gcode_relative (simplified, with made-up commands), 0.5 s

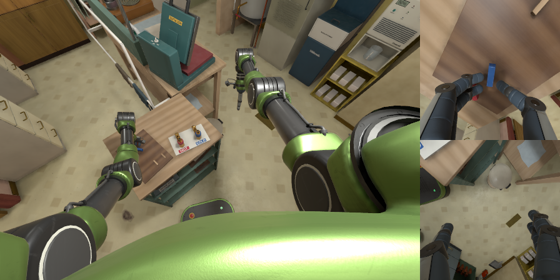R 690 -327 202, 10 -2 -100, 97 -21 10, 126, tips 0 -75 146, 12 74 147, -12 74 147. L 577 327 59, 11 8 -99, -92 39 -7, 22, tips 0 20 146, 12 -19 147, -12 -19 147. Base. Camera 97 -14 956, 42 -10 -90, -23 -97 0

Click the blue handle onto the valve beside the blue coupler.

T1 G91 G1 X-0.2 Y-0.3 Z0.0
T2 G91 G1 X0.1 Y0.0 Z-5.5 A0.0 B-0.2 C0.0 S22.4
